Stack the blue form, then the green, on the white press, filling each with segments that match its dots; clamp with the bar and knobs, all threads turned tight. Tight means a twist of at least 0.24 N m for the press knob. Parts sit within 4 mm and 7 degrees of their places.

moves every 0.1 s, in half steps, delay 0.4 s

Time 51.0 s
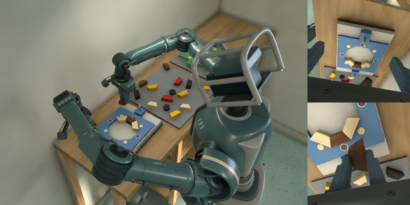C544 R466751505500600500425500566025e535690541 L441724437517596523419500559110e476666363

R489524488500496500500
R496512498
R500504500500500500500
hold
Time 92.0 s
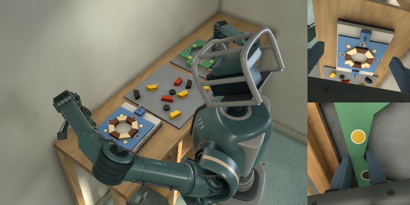C544 R592779625501600499423502563025e613708555 L441724437517596523419500559110e476666363

R494416492
R481412472
R466424450e535518481
R449448428501498502500e539524478
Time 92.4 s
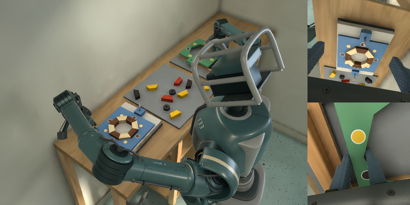C544 R592774625502600499423502563025e614708555 L441724437517596523419500559110e476666363

R435470411e536524478
R430484400498498501500e531518479
R427490397498498501500e520512486
R426492395e512506492
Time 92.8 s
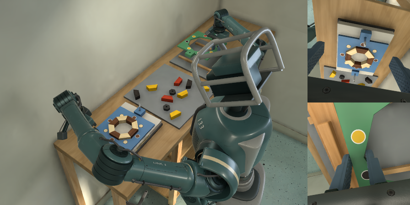C544 R587757618502600499423502563025e619710552 L441724437517596523419500559110e476666363

R427494397498498501500e507502495
R427494397498496501500e498502501
R426496395e488498508
R427498397e480492514
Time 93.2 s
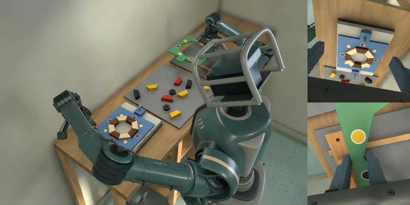C544 R572754597502600500422501562025e626714548 L441724437517596523419500559110e476666363

R426498398497498502500
R426500395
R425502394498496501500
R426502395
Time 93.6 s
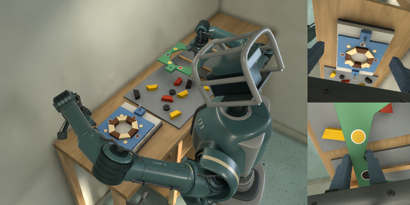C544 R558753576502600501421501561025e625714548 L441724437517596523419500559110e476666363

R427500397
R427500397499498503500
R426500395e405458524
R427500397498498501500e394454519
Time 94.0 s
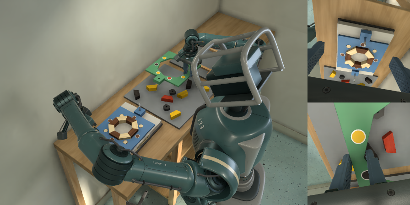C544 R542752555502600500420501560025e617709553 L441724437517596523419500559110e476666363

R428500399498498501500e385452508
R428502399e378456499
R427500397499498503500e372458486
R427498397499496503500
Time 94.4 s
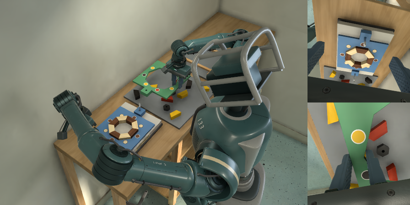C544 R527752533501600500419501559025e600701559 L441724437517596523419500559110e476666363

R427500397
R428500399
R430500400498498501500e385478441
R431500402
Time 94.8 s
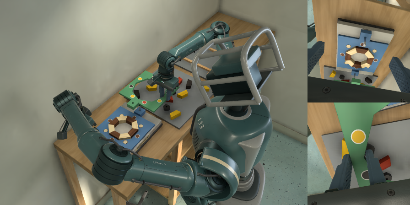C544 R512752512501600500419500558025e574692559 L441724437517596523419500559110e476666363

R432500408501498502500
R442502419
R452504433
R469506458
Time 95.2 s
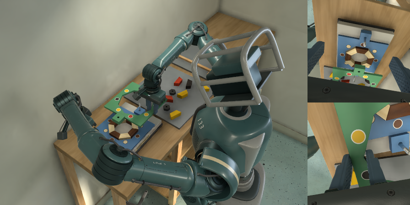C544 R498753491501600500418501557025e548687549 L441724437517596523419500559110e476666363

R485510481
hold
hold
hold
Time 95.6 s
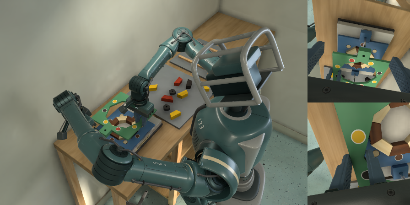C544 R486753475501600501417500556025e530686536 L441724437517596523419500559110e476666363

hold
hold
R499504498
R499508498498500501500
R499510498
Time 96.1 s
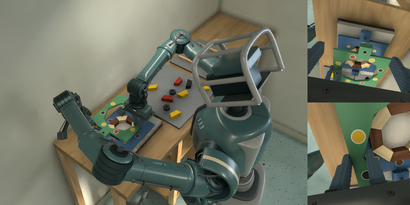C544 R485755474501600500417500556025e528687534 L441724437517596523419500559110e476666363

R500510500
R500508500
R500506500
R500506500
R500506500
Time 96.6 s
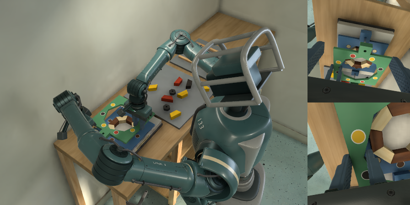C544 R485756473501600499417501556025e528688534 L441724437517596523419500559110e476666363

hold
hold
hold
R500504500501500502500
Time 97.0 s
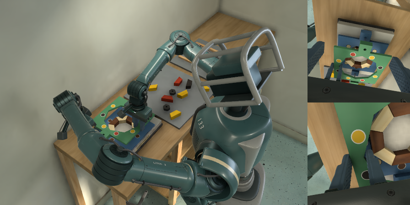C544 R485758473500600499417501556025e528689534 L441724437517596523419500559110e476666363

R500510500
R500514500
R500514500
R499512498
R499508498
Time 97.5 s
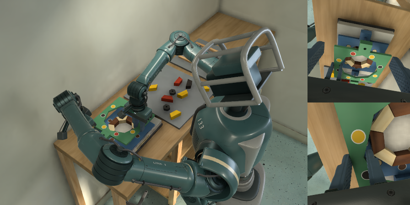C544 R485759473500600499417501556025e527689534 L441724437517596523419500559110e476666363

R500504500
R502502503
hold
R502502499
